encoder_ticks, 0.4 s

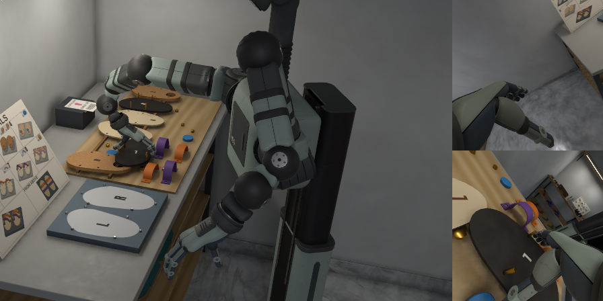R joints 95 24 -48 64 -63 -56 -159, 334 -506 35, 3 -3 -100, -95 31 -3, 81, tips 13 -28 92, 18 107 92, 4 107 94, -10 108 91. L joints 159 2 -75 134 -57 -13 -44, 328 416 297, -1 -1 -100, -100 -1 1, 81, tips 13 10 103, 18 -89 104, 3 -90 105, -11 -90 102. Torso joints 765. Base. Camera 555 1294 1051, -26 -84 -48, -97 24 9
3128,2326,1500,2778,1333,1416,244,81,13,-28,92,18,107,92,4,107,94,-10,108,91,3854,2066,1195,3571,1402,1902,1546,81,13,10,103,18,-89,104,3,-90,105,-11,-90,102,765,0,0,2048

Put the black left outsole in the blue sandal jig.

3119,2330,1509,2769,1338,1417,246,81,12,-28,92,17,107,92,4,107,94,-10,108,91,3854,2066,1195,3571,1402,1902,1546,81,13,10,103,18,-89,104,3,-89,105,-11,-90,102,765,0,0,2048
